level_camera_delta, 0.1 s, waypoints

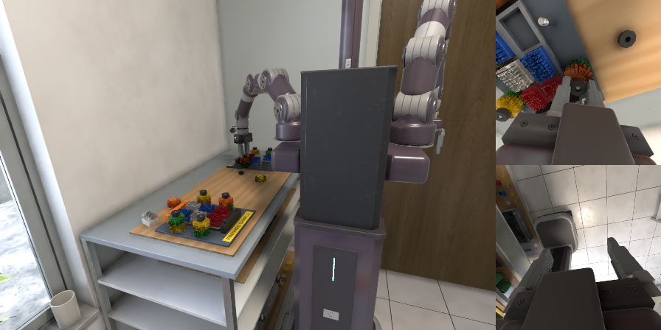R 674 303 1003, 0 100 0, 93 0 -38, 94. L -42 406 1422, 0 100 0, -84 1 -54, 28. Base. Camera 494, -2 31 95, 100 5 0

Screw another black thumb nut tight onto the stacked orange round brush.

R500500500500500500500 L500500500499499500510 B500500500
